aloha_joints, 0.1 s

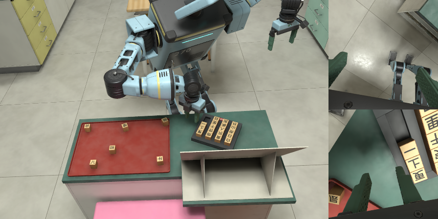R joints 124 44 -93 115 -91 88 -48, 467 -181 79, 0 -1 -100, 87 49 -1, 40. L joints 16 129 34 117 128 -83 42, 413 312 281, 0 0 -100, 0 -100 0, 110. Torso joints 310. Base. Camera 1286 -592 1056, -67 23 -71, 40 91 -8
[0.285, 2.253, 0.587, 2.042, 2.238, -1.445, 0.734, 1.00, 2.157, 0.763, -1.627, 2.006, -1.589, 1.529, -0.837, 0.36, 0.310, 0.000, 0.000, 0.000]

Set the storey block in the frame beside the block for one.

[0.287, 2.254, 0.588, 2.041, 2.238, -1.447, 0.733, 1.00, 2.161, 0.928, -1.635, 2.149, -1.596, 1.527, -0.661, 0.36, 0.309, 0.000, 0.000, 0.000]
